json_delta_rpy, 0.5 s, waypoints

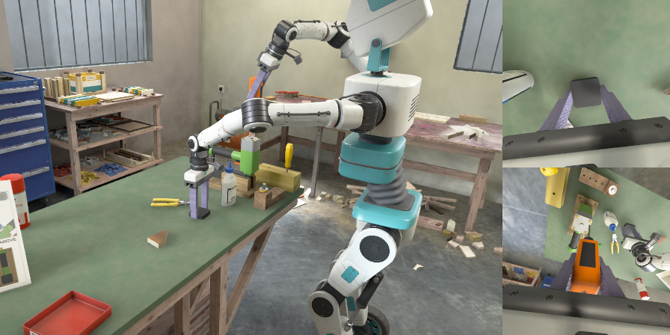R 488 96 1159, 42 7 -91, -17 99 0, 42. L 546 351 767, 0 0 -100, -9 100 0, 59. Base. Camera -213 1430 1429, 43 -83 -35, -88 -48 5

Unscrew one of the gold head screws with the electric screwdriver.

{"right": {"position": {"x": 0.9, "y": 0.1, "z": -12.0}, "rotation": {"roll": 0.0, "pitch": -0.1, "yaw": -0.1}, "grip": 0.25}, "left": {"position": {"x": -0.2, "y": 0.2, "z": -3.1}, "rotation": {"roll": 0.0, "pitch": -0.1, "yaw": 0.0}, "grip": 0.62}, "base": {"forward": 0.1, "left": 0.0, "turn_left": 0.0}}
